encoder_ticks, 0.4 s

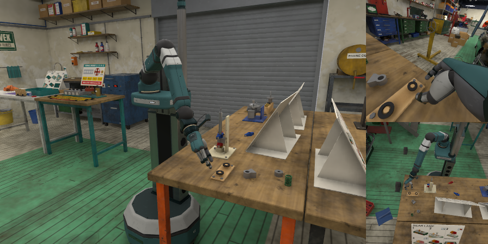R joints -59 59 88 -15 46, 383 616 61, -22 48 -85, 91 41 0, 28, tips 15 17 124, 15 76 126, 6 44 74. Torso joints 686. Base. Camera 1169 1055 471, -78 -57 -26, -58 81 -2
1372,2723,3054,1878,2570,28,15,17,124,15,76,126,6,44,74,686,0,0,2048

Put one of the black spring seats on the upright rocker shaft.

1365,2743,3027,1885,2571,28,15,17,124,15,76,126,6,44,73,686,0,0,2048
